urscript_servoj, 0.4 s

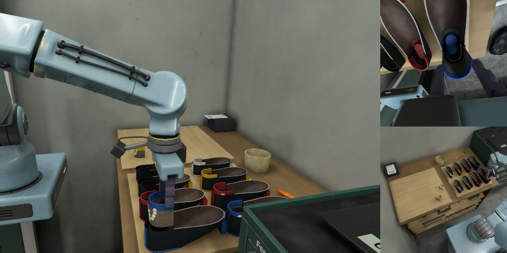R joints 81 55 71 99 -79 82 -19, 456 -332 136, -1 0 -100, 0 -100 0, 51. Torso joints 468. Camera 357 -820 416, 29 92 -28, 96 -29 3
servoj([1.4198, 0.9533, 1.2346, 1.7345, -1.3828, 1.4394, -0.3236])
rq_move(76)
set_torso([0.468])

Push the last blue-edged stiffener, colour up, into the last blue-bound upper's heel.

servoj([1.4213, 0.9643, 1.2163, 1.7665, -1.3987, 1.4041, -0.2787])
rq_move(92)
